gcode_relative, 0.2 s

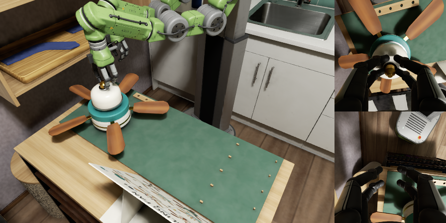R 462 -156 138, 0 0 -100, -45 89 0, 31, tips 18 -24 146, 18 23 146, -18 23 146, -18 -23 146. L 633 106 217, 0 0 -100, -8 100 0, 7, tips 19 14 144, 18 -9 143, -18 -19 146, -18 19 147. Base. Camera 888 878 786, -41 -59 -69, -81 59 -3

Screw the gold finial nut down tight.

T1 G91 G1 X0.0 Y0.0 Z0.0 A0.0 B0.0 C0.0 S31.2
T2 G91 G1 X1.4 Y7.6 Z0.1 A-0.1 B0.0 C-25.1 S5.2
T2 M100 (thumb) 0.0 -9.1 -3.3
T2 M100 (index) 0.0 12.0 -5.3
T2 M100 (middle) 0.0 12.3 -5.1
T2 M100 (ring) 0.0 -11.9 -5.5
